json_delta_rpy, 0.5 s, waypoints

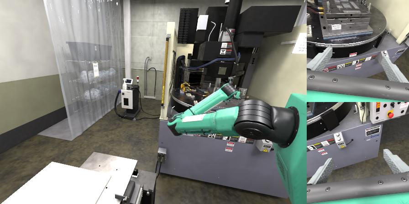R 558 -358 1191, 84 14 -53, 17 -99 0, 110. L 601 309 1280, 91 -13 -39, -14 -99 0, 110. Base. Camera -458 360 1544, 82 46 -35, 50 -86 5

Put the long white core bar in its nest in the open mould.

{"right": {"position": {"x": 2.7, "y": -0.2, "z": -1.3}}, "left": {"position": {"x": 2.9, "y": 0.0, "z": -1.3}, "rotation": {"roll": 0.0, "pitch": 0.1, "yaw": 0.0}}, "base": {"forward": 59.3, "left": -14.1, "turn_left": 2.2}}
